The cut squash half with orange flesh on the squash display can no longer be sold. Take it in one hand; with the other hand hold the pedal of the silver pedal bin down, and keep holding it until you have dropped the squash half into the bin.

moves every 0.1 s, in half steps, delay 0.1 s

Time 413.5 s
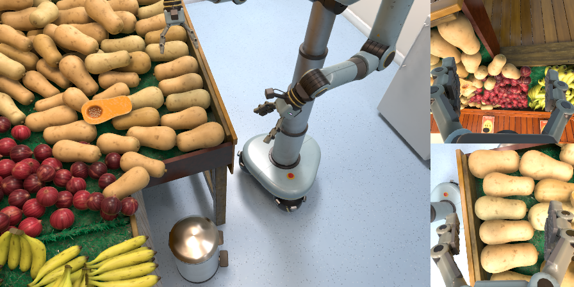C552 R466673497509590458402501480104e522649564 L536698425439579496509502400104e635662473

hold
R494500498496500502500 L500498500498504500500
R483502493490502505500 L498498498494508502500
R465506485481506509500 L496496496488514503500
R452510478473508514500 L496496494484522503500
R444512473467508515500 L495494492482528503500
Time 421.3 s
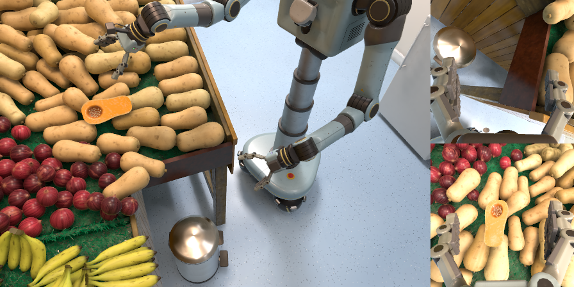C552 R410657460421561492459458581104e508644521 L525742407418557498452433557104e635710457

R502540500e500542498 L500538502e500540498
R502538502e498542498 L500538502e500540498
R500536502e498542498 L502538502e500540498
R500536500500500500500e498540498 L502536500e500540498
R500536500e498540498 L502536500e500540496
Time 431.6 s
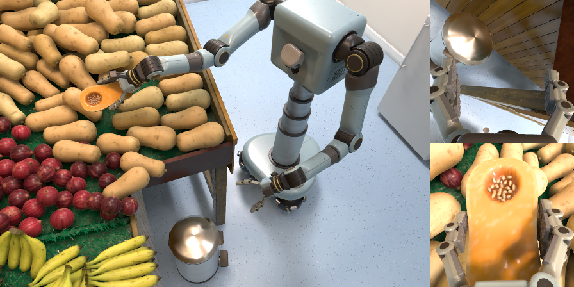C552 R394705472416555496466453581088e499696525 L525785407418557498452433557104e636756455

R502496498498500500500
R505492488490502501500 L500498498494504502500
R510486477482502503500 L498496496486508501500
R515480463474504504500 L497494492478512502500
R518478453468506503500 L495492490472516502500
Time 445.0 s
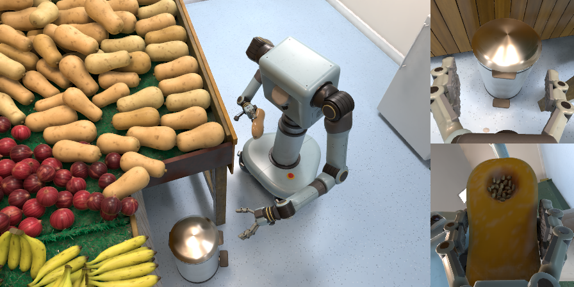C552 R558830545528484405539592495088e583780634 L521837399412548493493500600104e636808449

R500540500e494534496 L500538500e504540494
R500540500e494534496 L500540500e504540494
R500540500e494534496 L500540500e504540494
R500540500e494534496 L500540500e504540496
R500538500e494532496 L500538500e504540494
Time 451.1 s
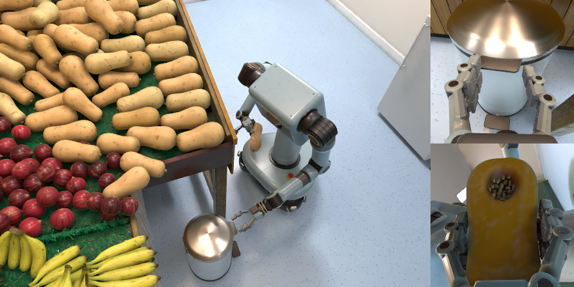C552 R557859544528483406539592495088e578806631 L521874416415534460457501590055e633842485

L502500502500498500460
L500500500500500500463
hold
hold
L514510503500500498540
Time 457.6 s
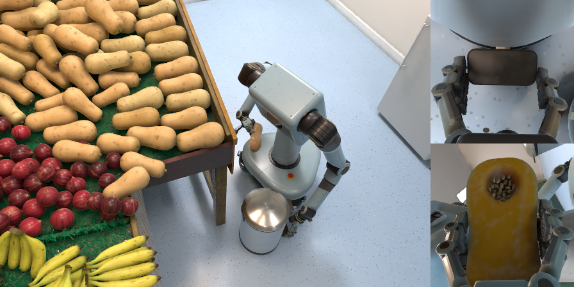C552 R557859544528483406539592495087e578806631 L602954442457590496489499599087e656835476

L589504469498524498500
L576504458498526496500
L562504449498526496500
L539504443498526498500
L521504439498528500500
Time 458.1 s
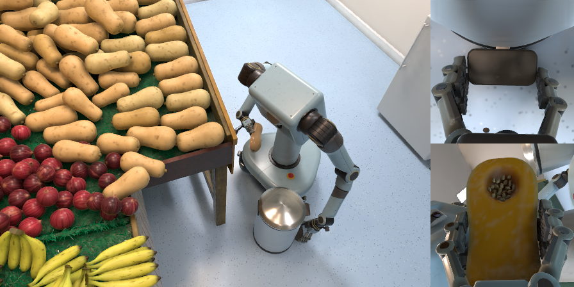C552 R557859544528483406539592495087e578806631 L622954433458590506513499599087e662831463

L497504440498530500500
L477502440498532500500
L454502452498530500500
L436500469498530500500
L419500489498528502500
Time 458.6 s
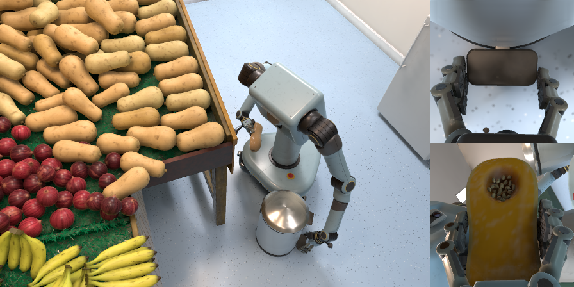C552 R557859544528483406539592495087e578806631 L621954419462591518540499592088e652834449

L409500507500524502500
L410500523500518502500
L423500534500512502500
L441500535500506504500
L458500529500504504500
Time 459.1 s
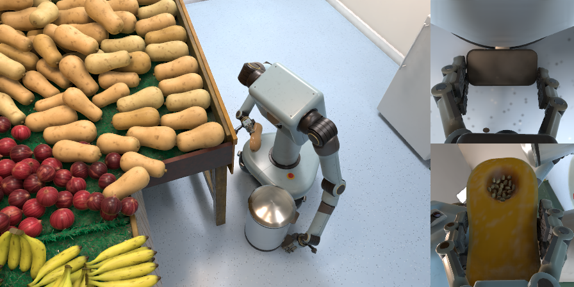C552 R557859544528483406539592495087e578806631 L600954421467591525558499581087e642839450

L477500516
hold
L500500500498500502500
hold
L498500502
L483500515
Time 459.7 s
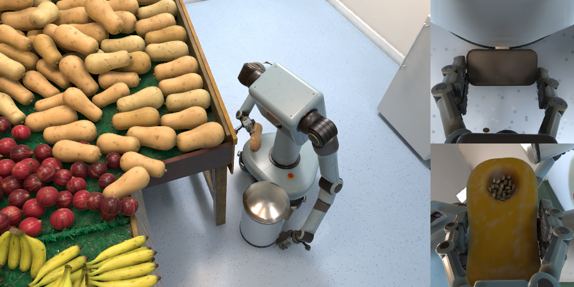C552 R557859544528483406539592495087e578806631 L595954425466591526560499580087e641840452

L465500533
L447500556
L442500570500498502500
L443500584502494502500
L449502590504494502500
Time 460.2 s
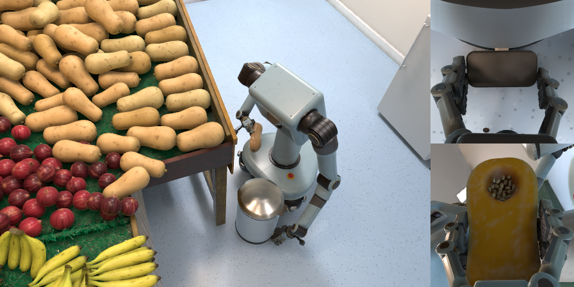C552 R557859544528483406539592495087e578806631 L586954434466591523558501581088e640842460

L459504589506494500500
L467504582504492498500
L474504574504494500500
L481504563504496500500
L484504555506498500500
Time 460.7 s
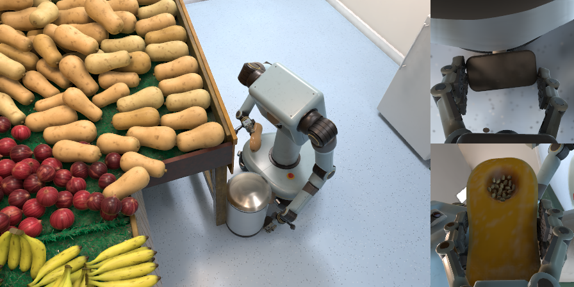C552 R557859544528483406539592495087e578806631 L576954452463591517547503588089e638842478

L486506555508500501500
L490518549
L489528533510506501500
L489540531510510501500
L490548529512512499500
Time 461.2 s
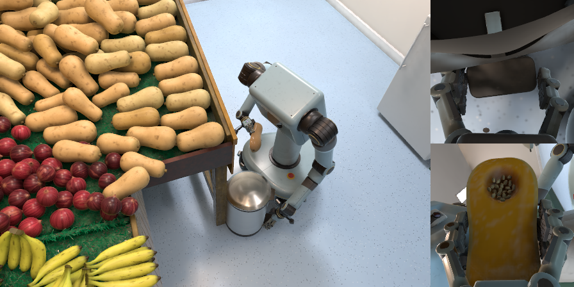C552 R557859544528483406539592495087e578806631 L575954457459590512538506592090e638842482

L499500490498502502500
L499498490
L496500496
L496502498
R500500500
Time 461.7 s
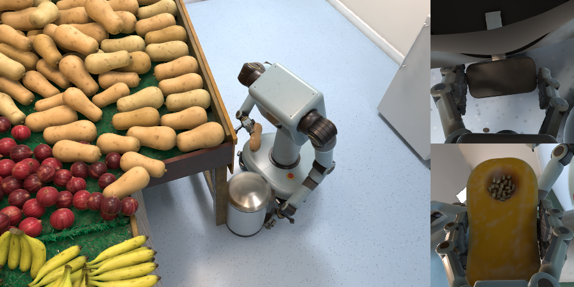C552 R557859544528483406539592495087e578806631 L575954457459590512538505592089e639842482

R500500500 L498502498500502500515
hold
hold
hold
hold
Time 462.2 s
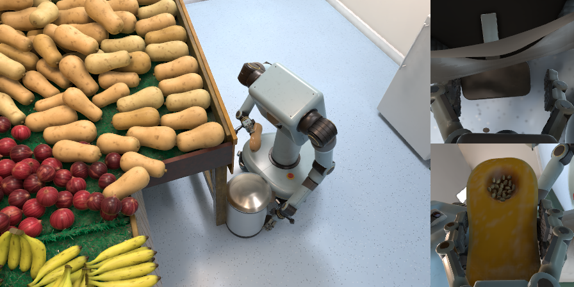C552 R557859544528483406539592495087e578806631 L575954456459590512538505592104e639842481

L500500500502496500500
L504500498502490500500
L508500495504484498500
L511500493506482496500
L508502495504486498500
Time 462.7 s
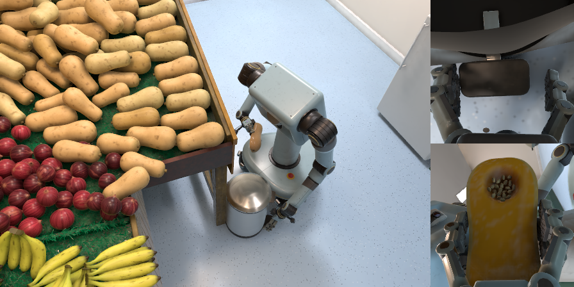C552 R557859544528483406539592495087e578806631 L576954456459590511530502595104e640841481

L506502496502490498500
hold
hold
hold
L500498500500500500471
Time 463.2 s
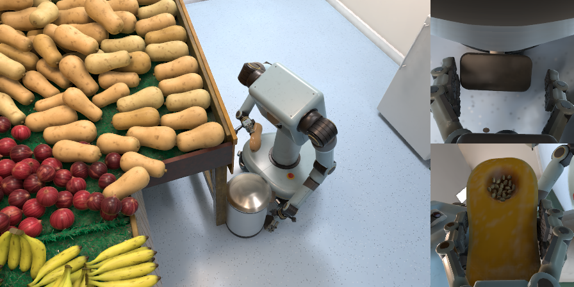C552 R557859544528483406539592495087e578806631 L577955455459591510524500597104e640841481

hold
hold
L502502504
hold
hold
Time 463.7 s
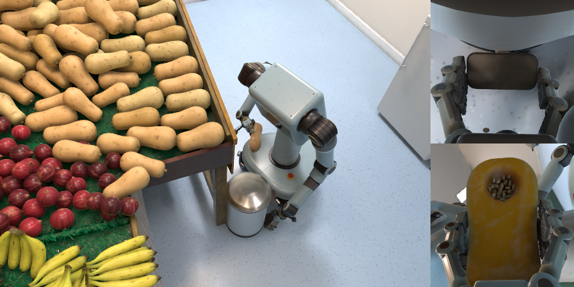C552 R557859544528483406539592495087e578806631 L577954455459591509524501597088e640841481

L502504504500500500490
L506504504500498500490
L510504505500494500490
L516502505500490500500
L520502506500486500500
L520504504500486500500
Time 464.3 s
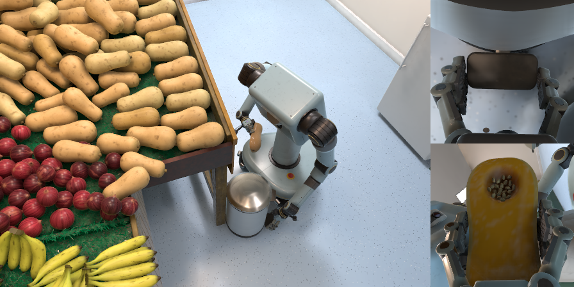C552 R557859544528483406539592495087e578806631 L578954456458590508519501598088e641841482

L518504503500486498500
L516504503500488498500
L512504503
hold
hold
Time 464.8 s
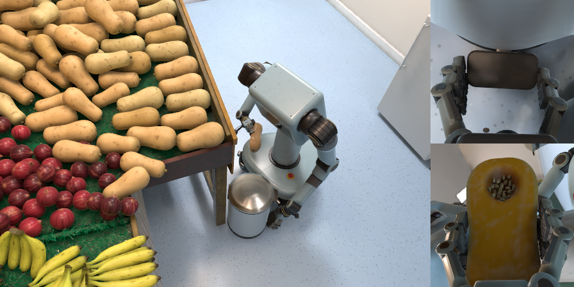C552 R557859544528483406539592495087e578806631 L581954456458590504512501599088e644839484

hold
L506508500500498500500
L506516500
L506524500500498502500
L506532498
L504534498500500500500
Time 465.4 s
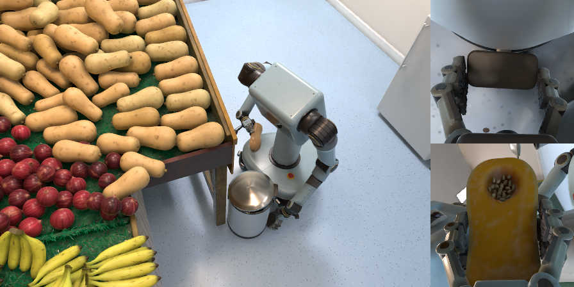C552 R557859544528483406539592495087e578806631 L581956456455589505511501599088e643840483

L504534498500500500500
L504528498
L504522498500500500500
hold
hold
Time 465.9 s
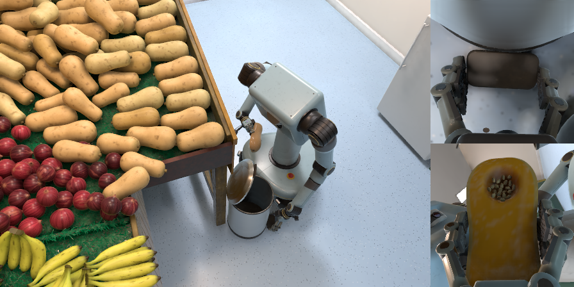C552 R557859544528483406539592495087e578806631 L582961456454589505511500599088e639842480

L502510500
hold
hold
L502514500
L502518500
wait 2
R499498490500498504500
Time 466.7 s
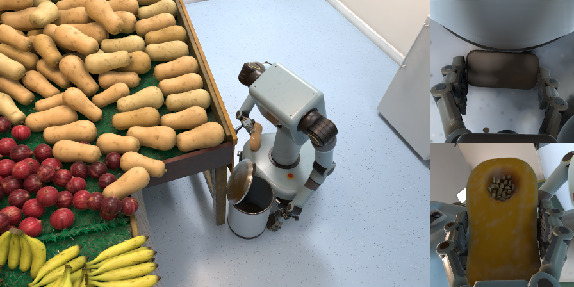C552 R557859544528483406539592495087e578806631 L582961456454589504511501599088e639842480

R498496478497498508500
R497496462495496514500
R494494447493494517500
R491492433492490523500 L500516500
R490490425492490527500
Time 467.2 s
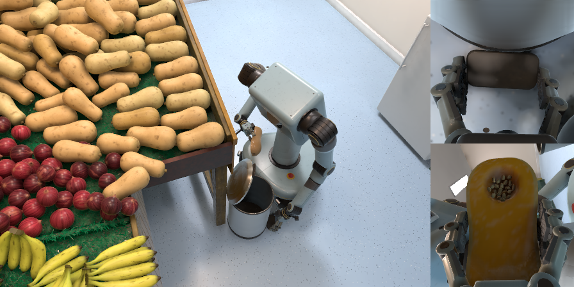C552 R556858535534482408528596492087e580811626 L582961456454589504511501599088e639842480

R488492425492490527500
R486492425492492527500 L500514500
R486492425492492529500
R486492425492492529500
R488488427494492528500
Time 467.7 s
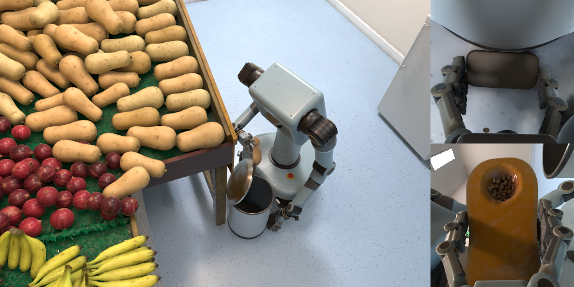C552 R553856513547486413501599485087e582827606 L582961456454589504511501599088e639842480

R492482429494490526500 L500512500
R493482439494492524500
R494486449494494520500
R495492465497496514500
R494496477497498508500
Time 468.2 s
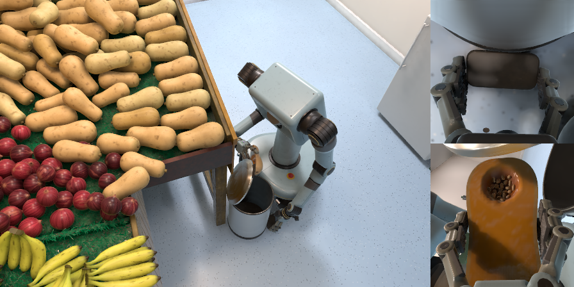C552 R551853498555492417483596479087e582834589 L582961456455589503511502599088e639842480

R495498490
R498498496
R500498500500500500500
hold
R500500498
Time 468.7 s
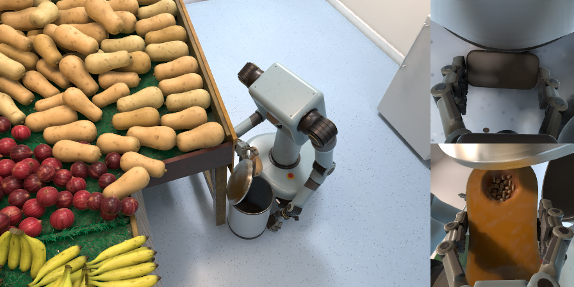C552 R551852497555492417481596479087e582834587 L582961456455589503511502599088e639842480

R496500496498500502500
R493498489496500506500
R485500483495500508500
R480504476497502508500
R474508474499506508500 L500510504
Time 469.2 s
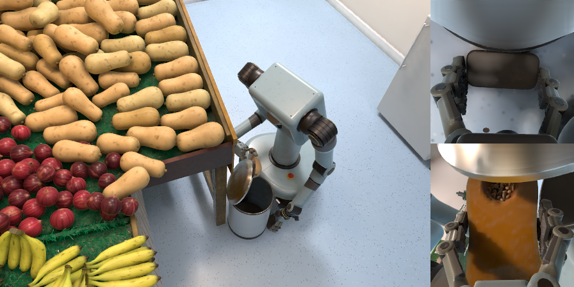C552 R548853494555492417477594476087e580835585 L582961456455589503511502599088e639842480

R476508474500508506500
R489502481496508502500
R501496490494508498500
R495502488494504502500
R483510481493500507500
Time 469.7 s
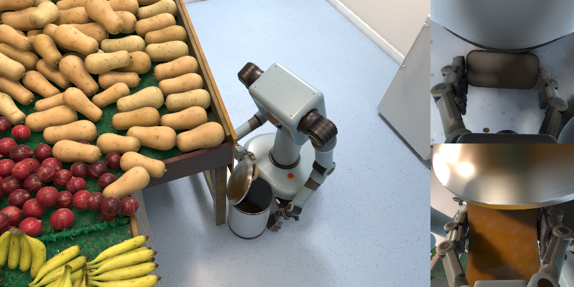C552 R545854489550491414473593474087e579837581 L582961456455589503511502599088e639842480

R480510478493498509500
R482508480495500510500
R487506485498500506500
R491504491500500504500
hold
